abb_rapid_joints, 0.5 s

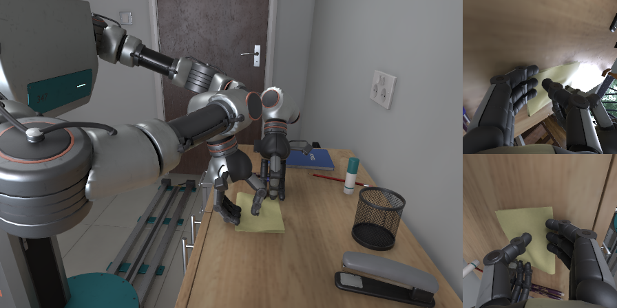R joints 66 34 -74 97 -124 85 60, 581 -140 21, 30 0 -95, -95 1 -30, 23, tips 0 -23 145, 23 18 146, 0 18 146, -23 18 145. L joints 67 13 -75 54 -84 63 -59, 648 -50 21, 0 -57 -82, 1 -82 57, 6, tips 0 12 145, 23 -11 147, 0 -11 146, -23 -11 147. Torso joints 651. Base. Camera 597 -719 397, -7 92 -38, 100 9 2
T_ROB_R: MoveAbsJ [66.2,33.7,-74.1,96.8,-124.5,85.5,60.0], vmax, fine, tool0;
T_ROB_R: g_MoveTo 23.1;
T_ROB_R: Set_thumb [0.0,-22.9,144.6];
T_ROB_R: Set_index [23.0,18.1,145.5];
T_ROB_R: Set_middle [0.0,18.0,145.5];
T_ROB_R: Set_ring [-23.0,18.1,145.5];
T_ROB_L: MoveAbsJ [66.5,12.8,-75.4,53.9,-83.9,63.3,-59.0], vmax, fine, tool0;
T_ROB_L: g_MoveTo 5.5;
T_ROB_L: Set_thumb [0.0,12.4,144.5];
T_ROB_L: Set_index [23.0,-11.2,146.8];
T_ROB_L: Set_middle [0.0,-10.9,146.4];
T_ROB_L: Set_ring [-23.0,-10.7,146.7];
Set_torso [651.1];
Set_base [0.0,0.0,0.0];

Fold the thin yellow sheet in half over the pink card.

T_ROB_R: MoveAbsJ [68.2,30.3,-73.6,96.3,-123.7,88.6,61.7], vmax, fine, tool0;
T_ROB_R: g_MoveTo 30.3;
T_ROB_R: Set_thumb [0.0,-23.1,144.7];
T_ROB_R: Set_index [23.0,23.5,147.5];
T_ROB_R: Set_middle [0.0,23.8,147.5];
T_ROB_R: Set_ring [-23.0,23.9,147.4];
T_ROB_L: MoveAbsJ [68.0,13.5,-75.2,55.6,-83.7,64.6,-57.2], vmax, fine, tool0;
T_ROB_L: g_MoveTo 12.7;
T_ROB_L: Set_thumb [0.0,12.6,145.0];
T_ROB_L: Set_index [23.0,-13.8,147.3];
T_ROB_L: Set_middle [0.0,-16.2,148.5];
T_ROB_L: Set_ring [-23.0,-16.2,148.1];
Set_base [0.1,0.0,0.0];
